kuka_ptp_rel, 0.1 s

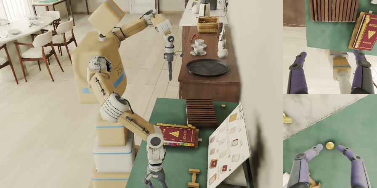R joints 82 70 -123 74 -49 8 -44, 297 -584 31, 0 0 -100, -78 62 0, 38, tips 0 -28 146, 0 27 146. L joints 116 8 -103 89 -82 25 -100, 394 111 304, 0 0 -100, 0 -100 0, 126, tips 0 75 146, 0 -74 147. Torso joints 584. Base. Camera 317 -1424 1007, -6 87 -48, 100 4 -6

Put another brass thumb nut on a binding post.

R: PTP_REL {A1 -1.12, A2 -0.62, A3 0.01, A4 -0.87, A5 1.01, A6 0.32, A7 0.13}
R: GRIP(37.7)
